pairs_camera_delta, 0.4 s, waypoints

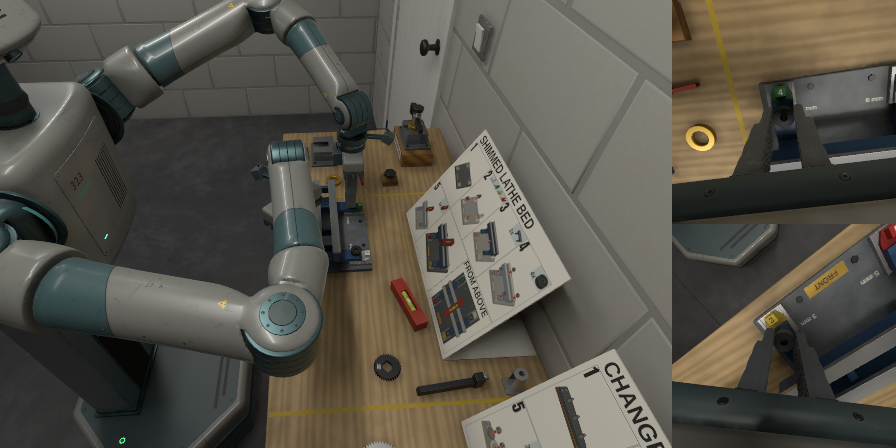R -88 60 933, 0 70 71, 66 -54 52, 25. L 38 -67 1055, 1 70 72, 6 72 -70, 25. Base. Camera 769, 0 -70 -72

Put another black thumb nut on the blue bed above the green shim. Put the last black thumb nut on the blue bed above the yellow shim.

R: position x=+0 y=+3 z=+4 grip=-25 | L: position x=+0 y=+2 z=+3 rotation rx=-0.3 ry=+0.1 rz=-0.2 grip=-10 | base forward=+0 left=+0 turn_left=+0.0
